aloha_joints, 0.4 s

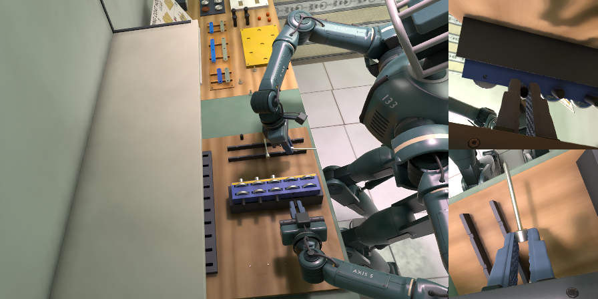R joints 106 5 -104 83 -53 85 73, 371 49 83, -35 1 -94, 1 100 1, 13. L joints 76 95 -93 115 -20 56 -96, 353 261 87, 16 -93 -34, 99 17 0, 9. Torso joints 249. Base. Camera 397 777 969, 15 -62 -77, -99 -11 -11
[1.322, 1.652, -1.625, 2.008, -0.347, 0.977, -1.683, 0.08, 1.850, 0.080, -1.809, 1.456, -0.921, 1.487, 1.280, 0.11, 0.249, 0.000, 0.000, 0.000]

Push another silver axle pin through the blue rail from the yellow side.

[1.321, 1.651, -1.626, 2.007, -0.347, 0.978, -1.684, 0.07, 1.954, 0.214, -1.885, 1.637, -0.876, 1.167, 2.004, 0.00, 0.249, 0.000, 0.000, 0.000]
